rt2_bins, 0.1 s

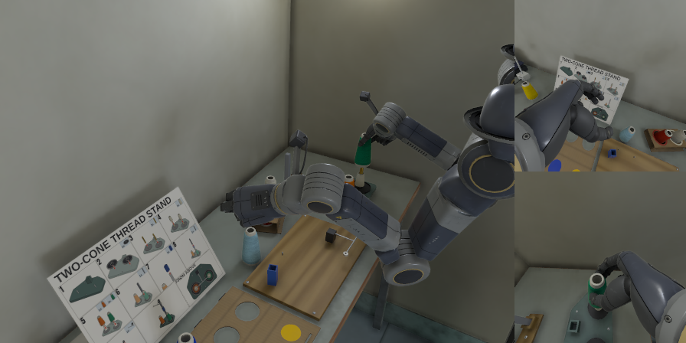R 469 -340 191, 56 -14 -81, -25 -97 -1, 32, tips 15 21 124, 24 68 125, 7 69 126, -10 42 56, -22 42 51. L 501 300 321, 43 -56 -71, -80 -60 0, 57, tips 15 -10 124, 24 -83 126, 6 -83 125, -10 -40 66, -22 -39 59. Base. Camera 78 919 865, 47 -71 -53, -84 -54 -2

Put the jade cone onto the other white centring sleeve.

0 128 128 125 128 128 128 208 128 128 128 128 128 128 128 128 128 128 128 128 128 128 128 128 128 128 128 128 128 102 128 128 128 128 128 128 128 128 128 128 128 128 128 128 128 128 128 128
